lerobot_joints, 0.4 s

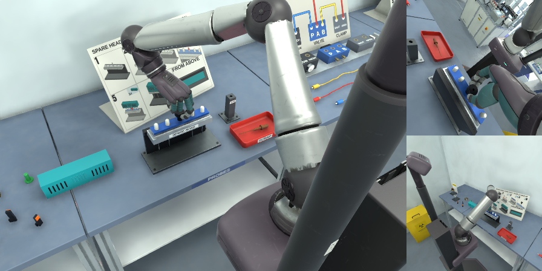R joints 13 54 52 75 -36 108 -170, 499 81 1030, 0 0 -100, -86 -51 0, 21, tips 15 29 124, 24 64 126, 6 64 125, -10 40 62, -21 40 56. Torso joints 727. Base. Camera -160 380 1657, 61 -35 -71, -49 -87 1
{"j1.pos": 12.8, "j2.pos": 53.6, "j3.pos": 51.7, "j4.pos": 74.6, "j5.pos": -35.9, "j6.pos": 107.8, "j7.pos": -170.4, "grip.pos": 21, "thumb_x.pos": 14.7, "thumb_y.pos": 28.6, "thumb_z.pos": 124.2, "index_x.pos": 24.5, "index_y.pos": 63.8, "index_z.pos": 125.7, "middle_x.pos": 5.7, "middle_y.pos": 64.5, "middle_z.pos": 125.1, "ring_x.pos": -9.8, "ring_y.pos": 40.0, "ring_z.pos": 62.3, "little_x.pos": -20.8, "little_y.pos": 39.9, "little_z.pos": 55.9, "t1.pos": 727.4, "forward.pos": 0.0, "left.pos": 0.0, "turn_left.pos": 0.0}

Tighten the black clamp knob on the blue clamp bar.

{"j1.pos": 19.6, "j2.pos": 52.7, "j3.pos": 48.0, "j4.pos": 73.2, "j5.pos": -14.3, "j6.pos": 98.3, "j7.pos": -139.4, "grip.pos": 6, "thumb_x.pos": 17.6, "thumb_y.pos": 51.6, "thumb_z.pos": 117.2, "index_x.pos": 21.8, "index_y.pos": 51.0, "index_z.pos": 121.7, "middle_x.pos": 5.9, "middle_y.pos": 53.5, "middle_z.pos": 121.1, "ring_x.pos": -9.8, "ring_y.pos": 40.1, "ring_z.pos": 58.7, "little_x.pos": -20.8, "little_y.pos": 40.1, "little_z.pos": 53.4, "t1.pos": 727.5, "forward.pos": 0.0, "left.pos": 0.0, "turn_left.pos": 0.0}
